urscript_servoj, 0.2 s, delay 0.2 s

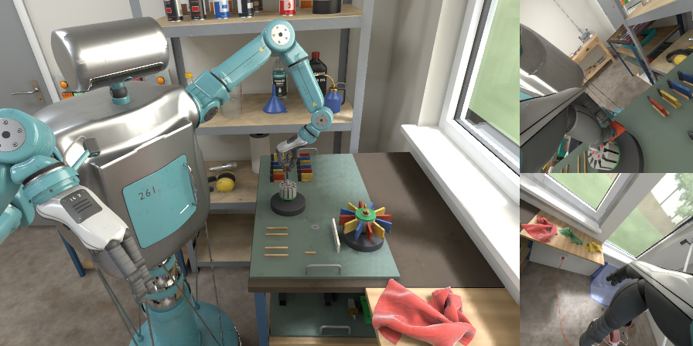R joints 81 58 -30 135 79 -115 60, 390 -266 1178, 0 0 -100, 100 0 0, 96, tips 15 -12 123, 21 106 124, 4 106 125. L joints -25 130 -24 108 -30 65 18, 228 452 934, -4 -3 -100, 81 58 -5, 0, tips 15 -39 124, 16 -55 125, 6 -45 63. Torso joints 317. Base. Camera 770 -412 1541, -52 68 -52, 81 58 -6
servoj([1.4063, 1.0099, -0.5219, 2.3542, 1.3777, -2.0146, 1.0543]) # right
rq_move(0) # right
set_thumb([0.015, -0.012, 0.123]) # right
set_index([0.021, 0.106, 0.124]) # right
set_middle([0.004, 0.106, 0.125]) # right
servoj([-0.4322, 2.2664, -0.4173, 1.8884, -0.5228, 1.1375, 0.3095]) # left
rq_move(255) # left
set_thumb([0.015, -0.039, 0.124]) # left
set_index([0.016, -0.055, 0.125]) # left
set_middle([0.006, -0.045, 0.063]) # left
set_torso([0.317])
set_base([0.000, 0.000, 0.0000])

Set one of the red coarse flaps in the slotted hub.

servoj([1.4087, 1.0087, -0.5214, 2.3533, 1.3793, -2.0164, 1.0549]) # right
servoj([-0.4450, 2.2673, -0.4119, 1.8834, -0.5185, 1.1327, 0.3056]) # left
set_thumb([0.016, -0.048, 0.121]) # left
set_index([0.018, -0.047, 0.122]) # left
set_base([0.000, 0.000, 0.0001])
